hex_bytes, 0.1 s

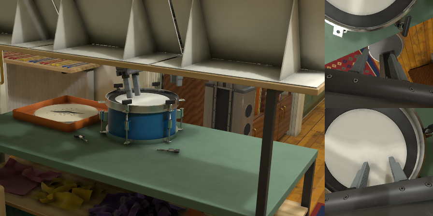R -93 414 1639, 18 98 -14, -45 -4 -89, 46. L 65 398 1788, 0 100 0, -38 0 92, 46. Base. Camera 1386, 1 27 96, 100 -3 0

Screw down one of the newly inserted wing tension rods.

81A80778C8008008009597FA8037B7800800800952800800800
